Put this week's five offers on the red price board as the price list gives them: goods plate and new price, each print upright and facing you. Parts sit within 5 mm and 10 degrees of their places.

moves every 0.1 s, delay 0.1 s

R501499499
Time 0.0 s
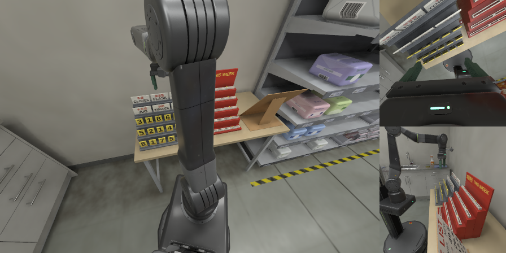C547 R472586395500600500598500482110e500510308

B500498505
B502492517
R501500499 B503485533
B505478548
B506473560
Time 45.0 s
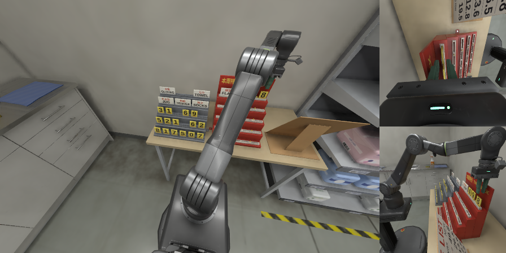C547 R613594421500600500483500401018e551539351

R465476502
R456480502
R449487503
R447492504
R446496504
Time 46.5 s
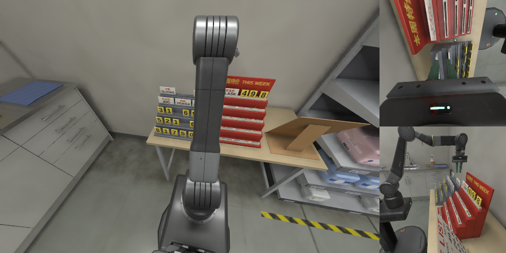C547 R533592428500600500483500401018e513520338

R448509504
R448509503
R448510503
R448511503
R449512503
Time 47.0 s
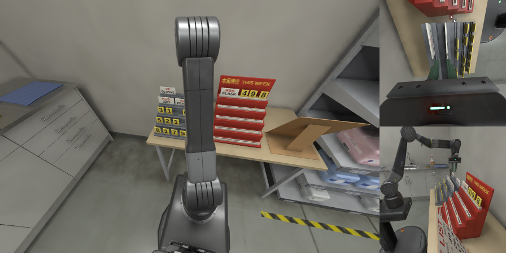C547 R504598430500600500483500401018e503521339

R449513504
R449513504
R450514503
R451516503
R453519503
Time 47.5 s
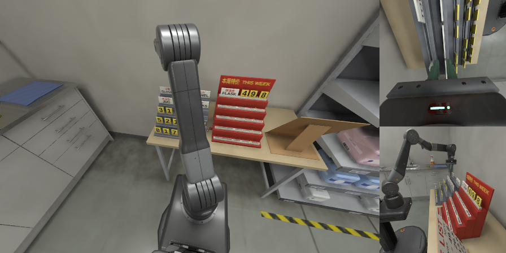C547 R477606432500600500483500401018e491526343

R457522503
R466523502
R476522500
R487518499
R496513499
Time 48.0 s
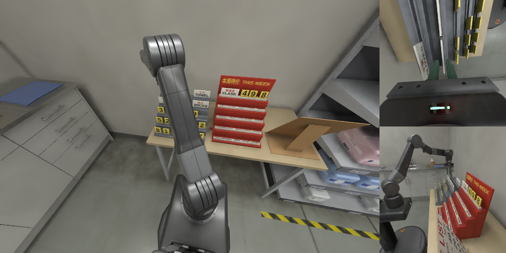C547 R460618434500600500483500401018e483532348

R500507499
hold
hold
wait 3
R502499499
R503499499
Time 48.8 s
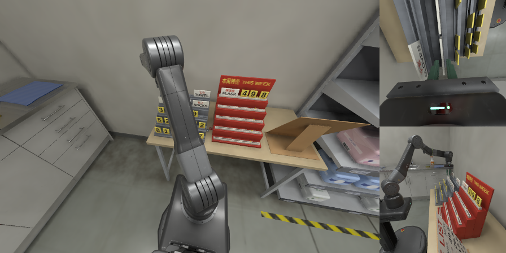C547 R460620434500600500483500401018e482532348

hold
hold
hold
R500507499
R500516498
R500520498
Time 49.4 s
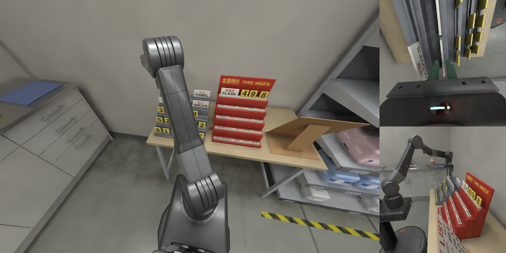C547 R460623434500600500483500401018e482533349

R501517499500500500482
R501511499
R501505499
hold
hold
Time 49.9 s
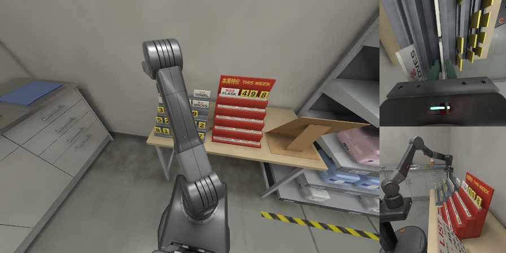C547 R460629434500600500483500401004e481534351

hold
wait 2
R501491499
R501482499
R502469498
R503459498
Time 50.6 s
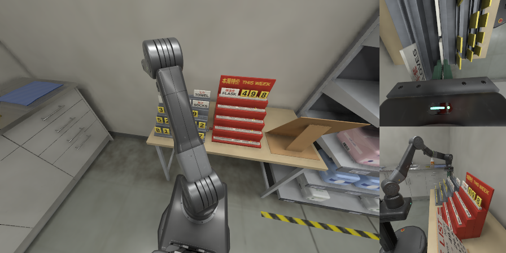C547 R460624433500600500483500401004e482532348

R507455498
R513457497
R521467496
R527479494
R537490493
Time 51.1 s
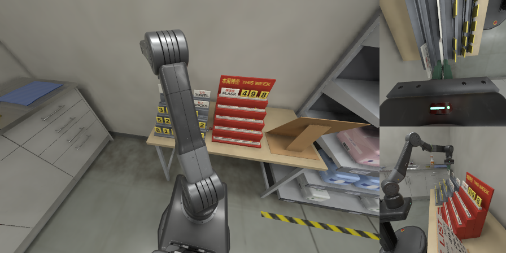C547 R467603433500600500483500401004e488527343

R546497492
R551500491
R552501490
R553501490
R554501490
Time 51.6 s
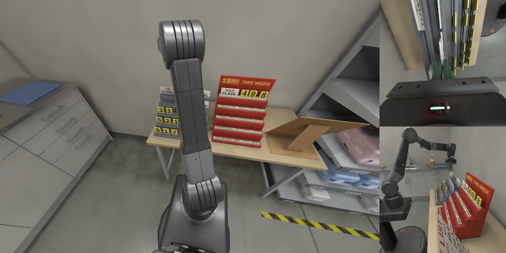C547 R492603428500600500483500401004e499521338

R554501490
R553501490
R553502490
R553502490
R553502491
